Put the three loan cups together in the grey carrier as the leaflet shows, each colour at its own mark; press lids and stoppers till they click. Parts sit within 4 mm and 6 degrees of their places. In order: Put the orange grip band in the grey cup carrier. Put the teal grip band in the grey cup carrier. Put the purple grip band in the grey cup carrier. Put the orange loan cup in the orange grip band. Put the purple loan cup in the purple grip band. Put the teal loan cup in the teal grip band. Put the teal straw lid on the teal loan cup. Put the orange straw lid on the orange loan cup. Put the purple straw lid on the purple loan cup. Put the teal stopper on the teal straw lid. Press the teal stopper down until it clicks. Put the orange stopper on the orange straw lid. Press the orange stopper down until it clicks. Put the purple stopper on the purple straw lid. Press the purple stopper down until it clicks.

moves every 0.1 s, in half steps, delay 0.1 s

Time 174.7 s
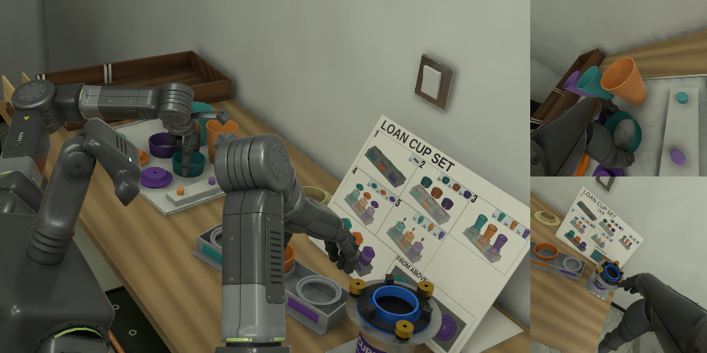C530 R527648460500600500587500550096t515488623i521606624m504606625r487607622l472604602e508658395 L474711635500600500491500400070t515495625i523411625m506410625r490460564l479461557e393675618

L488462467502504500500r500500497l500500498
L486470455500506500500r500500497l500500498
L485478451500506500500
L487480447500508500500i499508500r500499497l500499498
L487482443500508500500
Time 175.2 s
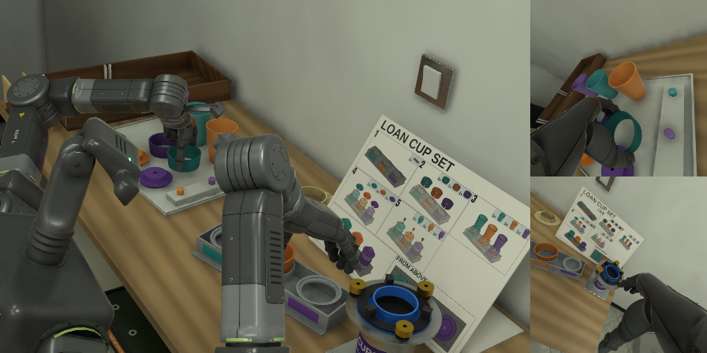C530 R527648459500600500587500550096t515488623i521606624m504606625r487607622l472604602e508658395 L471703627500600500486500401069t515495625i524411625m506411625r490460559l479461554e392671617

L487484441500510500500
L489488440498510500500r500499499l500499499
L493488440498510500500
L495488438500512500500e510482493
L499488434500514500500r499499499l500499499e512476491
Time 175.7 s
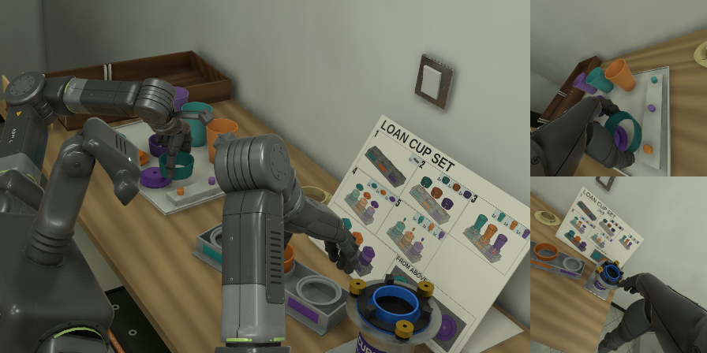C530 R527648459500600500587500550096t515488623i521606624m504606625r487607622l472604602e508658395 L469700612500600500478500402069t515495625i524411625m506411625r490458557l478459551e391669616

L502490430500514500500e518474491
L508490425498514500500
L516490423498516500500
L528490422498516500500
L540488420500518500500
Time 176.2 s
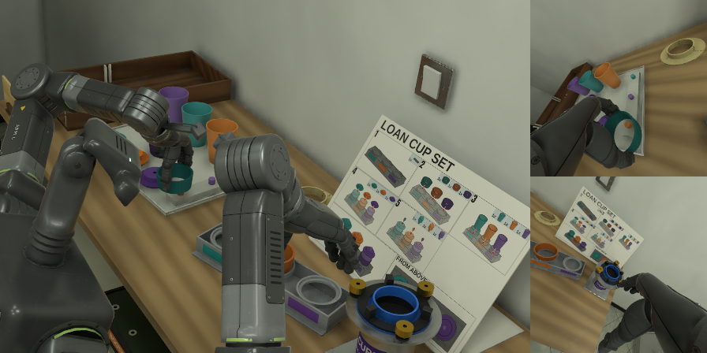C530 R527648459500600500587500550096t515488623i521606624m504606625r487607622l472604602e508658395 L470698596500600500468500405069t515495625i524411625m506411625r490458556l478458551e397663614

L552490421500518500500e569458472
L558492429500518500500
L559492437498516500500
L555494445498514500500
L556496451500514498500
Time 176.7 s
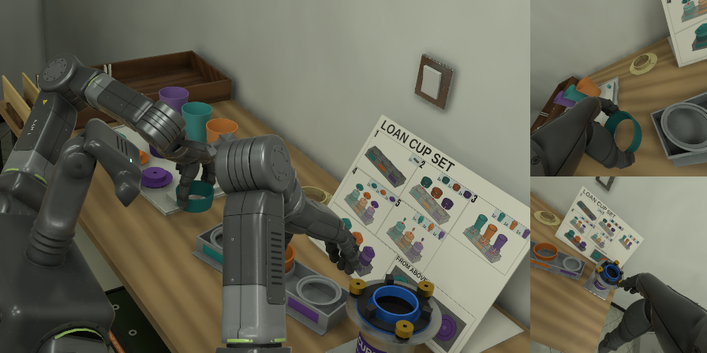C530 R527648459500600500587500550096t515488623i521606624m504606625r487607622l472604602e508658395 L483696575499600500452500412069t515495625i524411625m506411625r490458556l478458551e414654607

L558498453500512498500e558484469
L554500453500510498500
L548500456500508500500
L536502462500506500500
L523504473498504498500
